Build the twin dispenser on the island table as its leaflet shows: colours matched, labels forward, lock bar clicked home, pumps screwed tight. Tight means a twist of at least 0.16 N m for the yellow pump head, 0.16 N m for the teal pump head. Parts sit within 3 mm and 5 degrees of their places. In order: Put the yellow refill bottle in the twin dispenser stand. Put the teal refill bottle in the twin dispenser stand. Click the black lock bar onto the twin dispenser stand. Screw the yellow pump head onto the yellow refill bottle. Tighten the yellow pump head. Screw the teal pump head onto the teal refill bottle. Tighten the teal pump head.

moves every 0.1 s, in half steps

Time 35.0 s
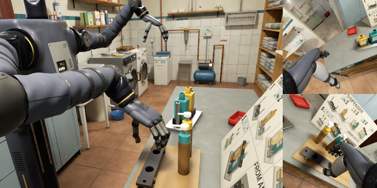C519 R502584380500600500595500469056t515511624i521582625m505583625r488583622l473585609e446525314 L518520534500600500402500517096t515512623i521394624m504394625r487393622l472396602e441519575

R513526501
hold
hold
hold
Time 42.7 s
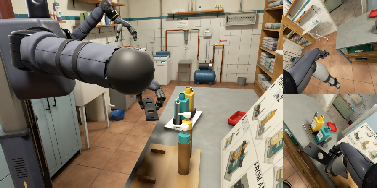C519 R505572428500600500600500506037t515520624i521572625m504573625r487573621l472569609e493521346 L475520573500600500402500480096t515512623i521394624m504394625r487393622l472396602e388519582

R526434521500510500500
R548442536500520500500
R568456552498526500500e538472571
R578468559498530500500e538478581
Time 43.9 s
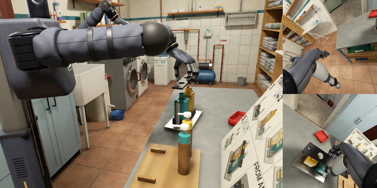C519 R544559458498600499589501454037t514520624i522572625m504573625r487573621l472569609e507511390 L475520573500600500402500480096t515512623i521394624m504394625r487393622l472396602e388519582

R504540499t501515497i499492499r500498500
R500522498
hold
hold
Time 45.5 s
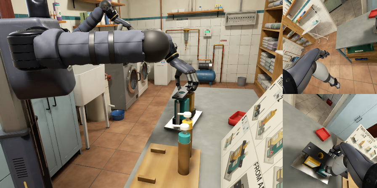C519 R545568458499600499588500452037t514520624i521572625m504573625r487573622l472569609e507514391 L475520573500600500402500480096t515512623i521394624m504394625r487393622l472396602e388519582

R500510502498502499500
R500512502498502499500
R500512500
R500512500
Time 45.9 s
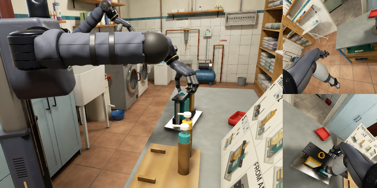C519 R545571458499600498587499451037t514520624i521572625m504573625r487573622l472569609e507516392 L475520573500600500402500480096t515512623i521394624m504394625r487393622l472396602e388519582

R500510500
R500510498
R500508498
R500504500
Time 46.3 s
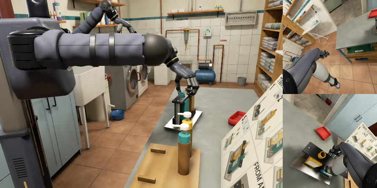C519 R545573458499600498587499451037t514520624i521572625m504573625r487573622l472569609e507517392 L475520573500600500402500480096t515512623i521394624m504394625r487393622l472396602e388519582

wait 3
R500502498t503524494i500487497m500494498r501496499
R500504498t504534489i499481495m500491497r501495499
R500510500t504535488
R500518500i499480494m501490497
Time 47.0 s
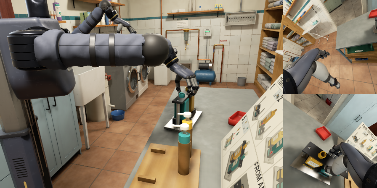C519 R545573458500600498587499451036t515521624i521572625m503573625r488573621l472569609e507517393 L475520573500600500402500480096t515512623i521394624m504394625r487393622l472396602e388519582

R500524498r500495499
R500530498i500480495
R500532500i500481495m500491498r500496499
R500534500t504533489
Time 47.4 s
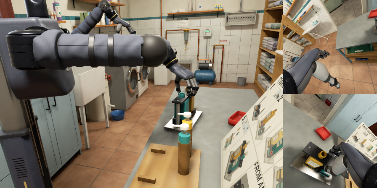C519 R545574458501600498587498451036t515522624i521572625m504572624r487573621l472569609e506518393 L474520572500600500402500480096t515512623i521394624m504394625r487393622l472396602e388519582

hold
R500530500t503532490i499482496r500497500
R500520500
R500508500499500504500
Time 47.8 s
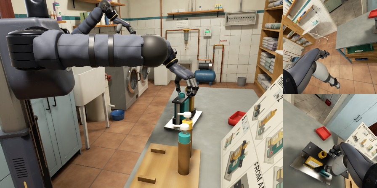C519 R545573458500600498587499451036t514522624i520573625m503573625r487573621l472569609e506518393 L474520572500600500402500480096t515512623i521394624m504394625r487393622l472396602e388519582

R500502498
R500496498t503530491m501491498
R500494498i500482496
R500492500t503529491i500483496
Rt503528492m500492498
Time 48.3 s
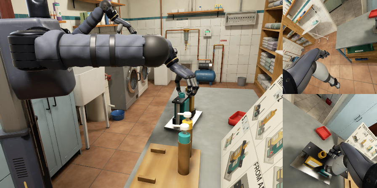C519 R545573458499600497587500451036t515521624i521572626m504573625r487573622l472569609e507518393 L475520573500600500402500480096t515512623i521394624m504394625r487393622l472396602e388519582

R500494500t502527492i500484496
Rt502526493
Ri499485496m500493498
Rt501519496i499489498m500495499r500497499
R500498500t500507499i500496500m500498500r500499500e500494502
R500500500t500499500i501501500m500501500r500501500l500501500e500492502
Rt500499500i501503500m500502500r500503500l500503500
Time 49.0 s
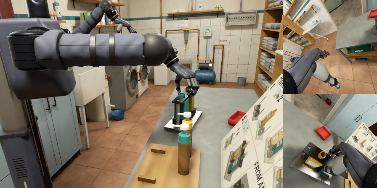C519 R545573458499600497587499451039t514519625i521573626m503573626r487573622l472569609e507517393 L475520572500600500402500480096t515512623i521394624m504394625r487393622l472396602e388519582

Rt500498500i500504500m500504500r500504500l500504500
Rt500497500i500504500m500505500r500505500l500505500
Rt501492500i500507500m500507500r500507500l500513500
Rt501494500m500505500l500511500
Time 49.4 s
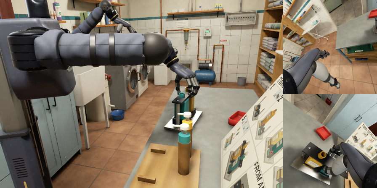C519 R545573458499600497587499451048t515516625i521578626m503579626r487579622l472576610e507517393 L475520573500600500402500480096t515512623i521394624m504394625r487393622l472396602e388519582

Ri500503500
R498500499t500502500i499498500m501497500r500498500l500499500
R500482498t500503500
R499460496500498500500l500498500
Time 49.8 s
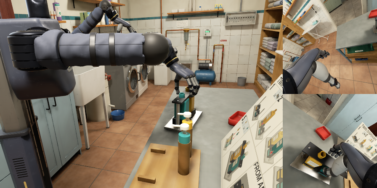C519 R545571458499600497587500451051t515514625i521580626m504579626r487580622l472582610e507516393 L475520573500600500402500480096t515512623i521394624m504394625r487393622l472396602e388519582

R497444486500488500500
R493436471500476500500
R490448451500462500500
R489470437500452502500e485476397
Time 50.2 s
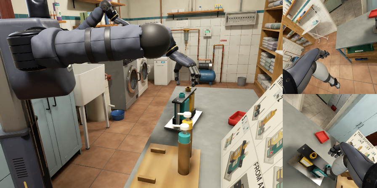C519 R544559452500600497594499467049t515515625i521579626m504578626r487579622l472581609e506510381 L475520573500600500402500480096t515512623i521394624m504394625r487393622l472396602e388519582

R486484433500446502500
R486490433502444501500
R487494435502446501500
R486496433500446502500
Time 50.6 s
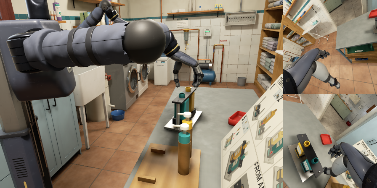C519 R541557437500600498600500508049t515515625i521579626m504578626r487579622l472581609e499509356 L475520572500600500402500480096t515512623i521394624m504394625r487393622l472396602e388519582

R486494433500446500500e445502400
R486494433500446502500
R486494433500446502500
R488496433502446501500
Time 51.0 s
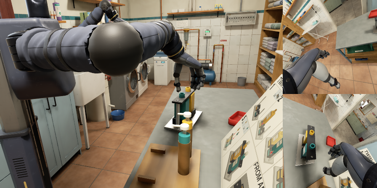C519 R538555423500600498588501548049t515515625i521579626m504578626r487579622l472581609e486510336 L475520572500600500402500480096t515512623i521394624m504394625r487393622l472396602e388519582

R488494433502444501500
R486494433500444502500
R487494435500446500500
R488494435500446500500
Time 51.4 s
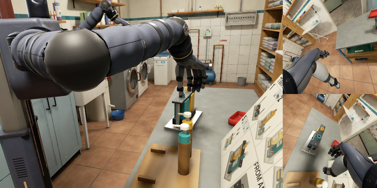C519 R535554408500600499561500579049t515515625i521579626m504578626r487579622l472581609e474512325 L475520572500600500402500480096t515512623i521394624m504394625r487393622l472396602e388519582

R488494433500446502500
R487496435500446502500
R488508443500450500500
R491520453500458500500
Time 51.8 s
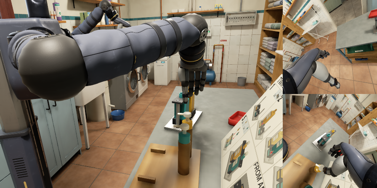C519 R532554394500600500525500597049t515515625i521579626m504578626r487579622l472581609e468514320 L475520572500600500402500480096t515512623i521394624m504394625r487393622l472396602e388519582

R495530470500474500500
R498534490
R500524500
R500508500
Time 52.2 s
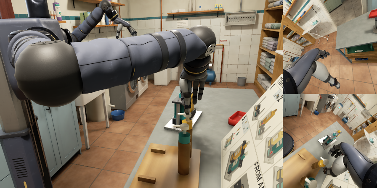C519 R531560390500600500514500599049t515515625i521579626m504578626r487579622l472581609e467515320 L475520572500600500402500480096t515512623i521394624m504394625r487393622l472396602e388519582

hold
hold
R500516500e502494500
R500534500500500502500
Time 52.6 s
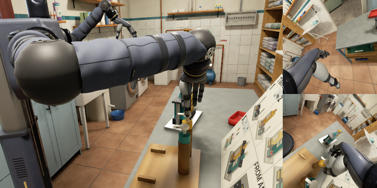C519 R531562390500600500514500599049t515515625i521579626m504578626r487579622l472581609e467515320 L475520572500600500402500480096t515512623i521394624m504394625r487393622l472396602e388519582

R500544500
R500548500
R500544500
R498536499
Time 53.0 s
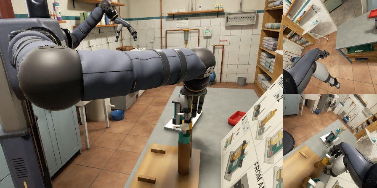C519 R531572391499600500514500599049t515515625i521579626m504578626r487579622l472581609e468517320 L475520572500600500402500480096t515512623i521394624m504394625r487393622l472396602e388519582

R498520500
R500506500
R500500500
hold
Rt500504500i500495500m500495500r500496500l500497500
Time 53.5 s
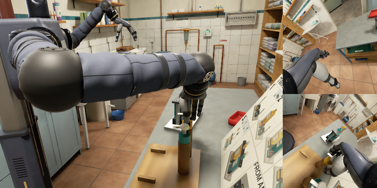C519 R531574390499600500514500599049t515515625i521579626m504578626r487579622l472581609e467518320 L475520572500600500402500480096t515512623i521394624m504394625r487393622l472396602e388519582

Rt500512500i500487500m500487500r500488500l500489500
Ri500487500r500488500
Rt500511500i500492500m500494500r500493500l500490500
Rt500504499i500496499m500496499r500495500
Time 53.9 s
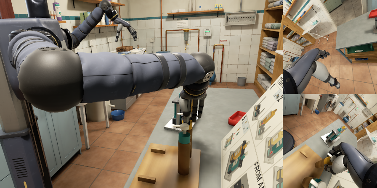C519 R531574390499600500514500599027t516525625i521567626m504568626r487568622l472569610e467518320 L475520572500600500402500480096t515512623i521394624m504394625r487393622l472396602e388519582

Ri500497499m500498499r500493500l500492500
Rt500506498i500494498m500496498
Rt500511497i500493498
R500498500t500507498i500496499m500497499
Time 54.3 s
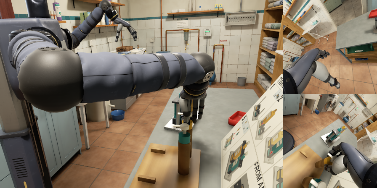C519 R531574390499600500514500599025t515526624i521565625m504567625r487561622l472562610e467518320 L475520572500600500402500480096t515512623i521394624m504394625r487393622l472396602e388519582

R500484500t500507498i500496499r500499500
R500466500m500496499
R498450500
R500438500
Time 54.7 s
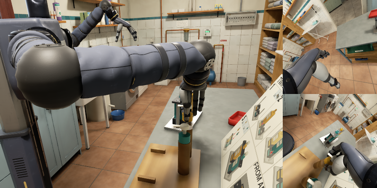C519 R531565391500600500514500599025t515525624i521565625m504567625r487560622l472562610e467516320 L475520572500600500402500480096t515512623i521394624m504394625r487393622l472396602e388519582

R500434500
R500436500
R500436500
R500438500
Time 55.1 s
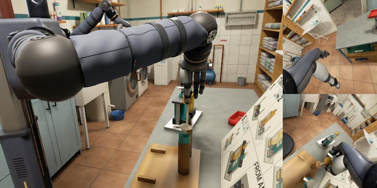C519 R531551390500600500514500599025t515525624i521565625m504567625r487560622l472562610e468514320 L475520572500600500402500480096t515512623i521394624m504394625r487393622l472396602e388519582

R500450500
R500462500e505486505
R500480500e502490501
R500494500e503492503
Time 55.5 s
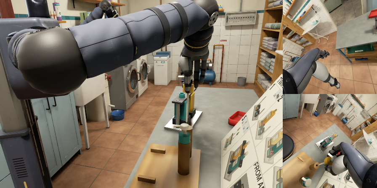C519 R531544391499600500514500599025t515525624i521565625m504567625r487560622l472562610e469511321 L475520573500600500402500480096t515512623i521394624m504394625r487393622l472396602e388519582

Re500496500
hold
hold
R505496519500502500500
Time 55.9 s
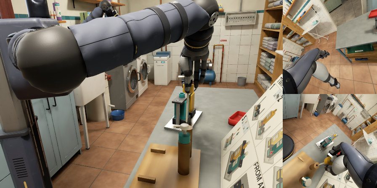C519 R531544391499600500514500599025t515525624i521565625m504567625r487560622l472562610e468511321 L475520572500600500402500480096t515512623i521394624m504394625r487393622l472396602e388519582

R510490541
R513482565500504498500
R518478582500508498500
R520476594500508500500
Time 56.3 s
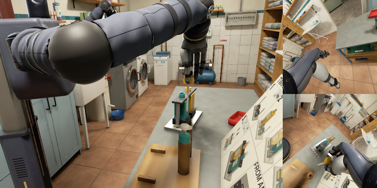C519 R535540406500600500518500598025t515525624i521565625m504567625r487560622l472562610e477509327 L475520572500600500402500480096t515512623i521394624m504394625r487393622l472396602e388519582

R522474600500508500500
R522472602501508498500e556474563
R523472604501508498500t501508499
R522472602501508498500t501509499i500495499m500496499
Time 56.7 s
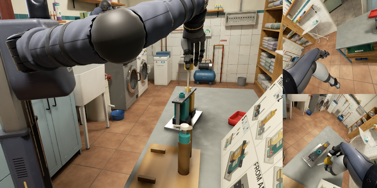C519 R540534429500600500524500597025t515525624i521565625m504567625r487560622l472562610e489505341 L475520572500600500402500480096t515512623i521394624m504394625r487393622l472396602e388519582

R523472604501508498500t501510499m500495499
R522472602501510498500t501511498i499494499
R522474602500510498500t501509498i499495499e537470586
R522478602500508498500t501510497i499494498e532470591
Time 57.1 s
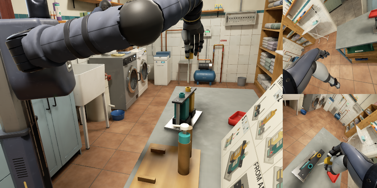C519 R545529452501600500531500595025t516526624i521565626m504566626r487560622l472562610e499499359 L475520572500600500402500480096t515512623i521394624m504394625r487393622l472396602e388519582

R522484600501508498500e525478589
R516516576e517500564
R511548547502504500500e513520536
R507556519e507524511
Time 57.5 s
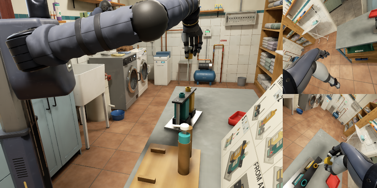C519 R548534467501600500535499594025t516526624i520564625m504566626r487560622l472562610e504499374 L475520573500600500402500480096t515512623i521394624m504394625r487393622l472396602e388519582

R502544501t500508498i500496499
R499524496t500507499m501496498
hold
hold
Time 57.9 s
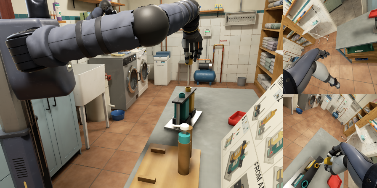C519 R548538466501600501535499594025t516525624i521564625m504566625r487560622l472562610e504501373 L475520572500600500402500480096t515512623i521394624m504394625r487393622l472396602e388519582

Ri500497500m500497499
R500502500
R500514498498496500500
R498530499494492501500
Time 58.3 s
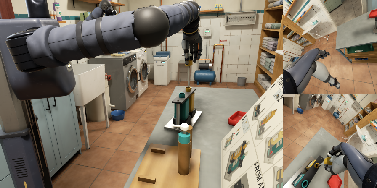C519 R548541466501600500533500594025t516525624i521565626m504566625r487560622l472562610e504502374 L475520572500600500402500480096t515512623i521394624m504394625r487393622l472396602e388519582

R498552499496494501500
R500568500
R501578498
R500576498e501530496
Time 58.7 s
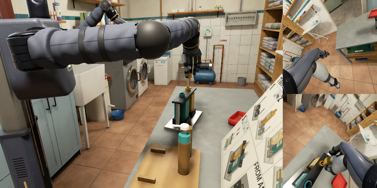C519 R548556466501600498531501595025t516525624i521565626m504566625r487560622l472562610e505509374 L475520573500600500402500480096t515512623i521394624m504394625r487393622l472396602e388519582

R500564498
R500548500
R498528500
hold
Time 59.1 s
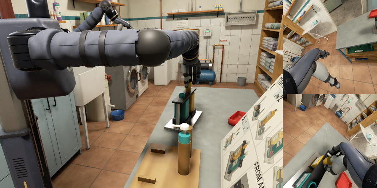C519 R548565466501600499531501595025t516525624i521565626m504566625r487560622l472562610e505513373 L475520573500600500402500480096t515512623i521394624m504394625r487393622l472396602e388519582

hold
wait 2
R502500500500500502500
R502500500501500506500
R500500498502500508500
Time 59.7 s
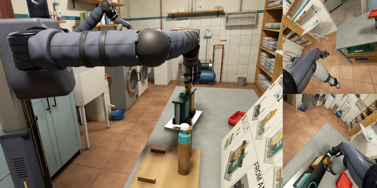C519 R548565466499600499531501595025t516525624i521565626m504566625r487560622l472562610e505514373 L475520573500600500402500480096t515512623i521394624m504394625r487393622l472396602e388519582

R501498498503500505500
hold
R500500498500500502500
hold
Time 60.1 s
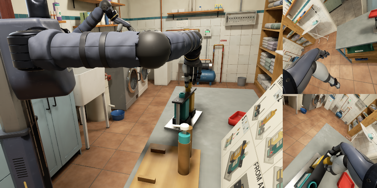C519 R548564466496600501531501595025t516525624i521565626m504566625r487560622l472562610e505515373 L475520572500600500402500480096t515512623i521394624m504394625r487393622l472396602e388519582

hold
R498502500
R498506500
R500510500
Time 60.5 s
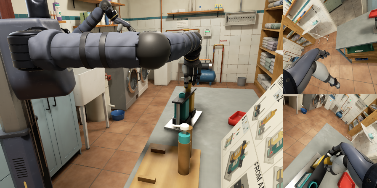C519 R548565466496600501531501595025t516525624i521565626m504566625r487560622l472562610e505515373 L475520573500600500402500480096t515512623i521394624m504394625r487393622l472396602e388519582

R500510498
R500508498500500498500t499508498i500496498
Rt499509498i500495498m500496499
Rt499510498
